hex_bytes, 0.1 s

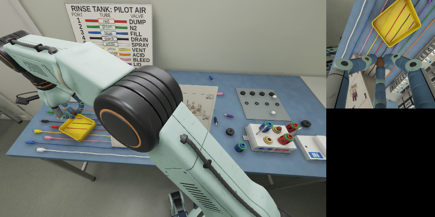R -343 429 305, -3 100 2, 5 -2 100, 14, tips 0 -16 146, 12 7 147, -13 7 146. Base. Head -10 53. Camera 610, 0 80 60, 100 0 0

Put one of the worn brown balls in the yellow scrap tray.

8918189017FD80180FFFF800800800800800800800800800800800800800800
